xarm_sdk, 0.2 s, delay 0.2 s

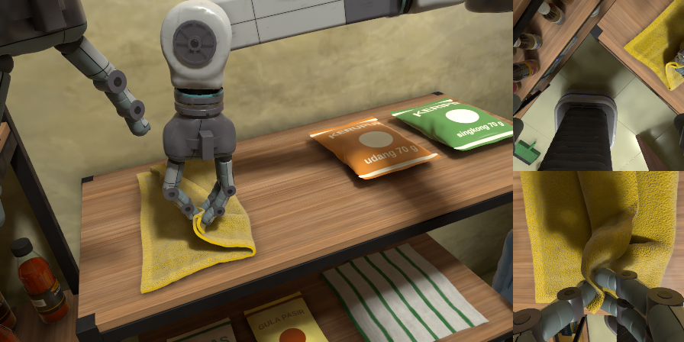R 593 -243 919, 9 12 -99, -63 -76 -15, 0, tips 0 -10 146, 12 5 148, -12 5 147. L 558 -73 1102, 0 0 -100, 0 -100 0, 126, tips 0 75 145, 12 -74 147, -12 -74 147. Camera 270 80 1244, 48 -71 -51, -85 -52 -9
right.set_servo_cartesian([592.8, -243.5, 919.2, -171.6, 0.4, -39.4])
right.set_gripper_position(0)
right.move_thumb(0.0, -10.4, 146.3)
right.move_index(11.5, 5.1, 147.5)
right.move_middle(-11.5, 5.1, 147.3)
left.set_servo_cartesian([558.0, -73.1, 1102.4, -179.9, 0.1, 0.0])
left.set_gripper_position(850)
left.move_thumb(0.0, 75.1, 145.4)
left.move_index(11.5, -74.1, 146.5)
left.move_middle(-11.5, -74.1, 146.5)

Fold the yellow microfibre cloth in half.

right.set_servo_cartesian([599.3, -214.7, 891.4, -171.4, 0.3, -39.5])
right.set_gripper_position(3)
right.move_thumb(0.0, 15.2, 132.5)
right.move_index(11.5, -14.5, 136.9)
right.move_middle(-11.5, -14.4, 136.8)
left.set_servo_cartesian([557.7, -73.1, 1102.5, -179.9, 0.1, 0.0])
